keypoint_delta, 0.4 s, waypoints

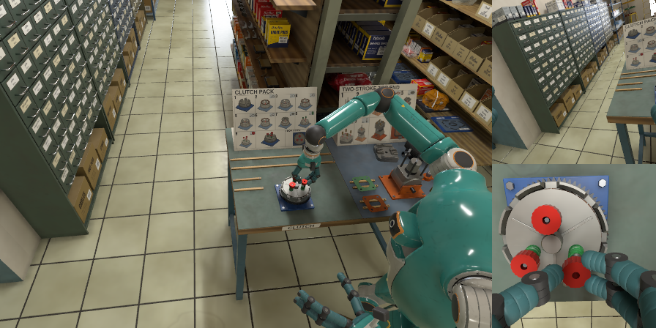R 269 889 826, 0 100 0, 99 0 15, 15, tips 0 -17 145, 12 14 146, -12 16 146. L 202 674 291, -55 7 83, 79 36 50, 126, tips 0 75 145, 12 -74 147, -12 -74 147. Base. Camera 1011, 3 70 72, 100 -4 0

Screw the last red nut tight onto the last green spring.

R502509501512499505482500500t500507498i500495498m500494498 L500500500 B500500500
